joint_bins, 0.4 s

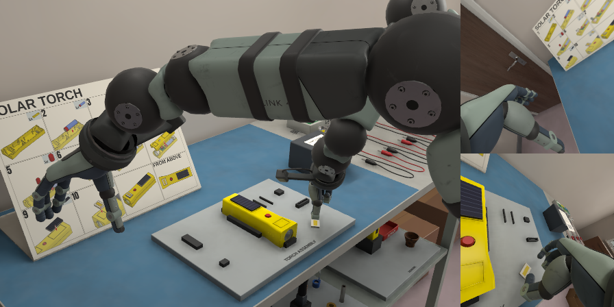R joints 137 5 26 123 60 -12 78, 422 -258 47, 1 1 -100, 22 -98 -1, 21, tips 14 16 90, 14 63 92, 5 36 62, -8 34 55. L joints 147 10 17 80 22 -29 -14, 632 203 243, 0 0 -100, -100 0 0, 81, tips 13 10 103, 18 -89 104, 3 -89 105, -11 -90 102. Torso joints 657. Base. Camera 258 658 602, 33 -84 -43, -93 -38 3

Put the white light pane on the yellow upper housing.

122 128 126 133 126 139 133 68 128 128 128 128 128 128 128 128 128 128 128 128 128 128 128 128 128 128 128 255 128 128 128 128 128 128 128 128 128 128 128 128 128 128 128 128
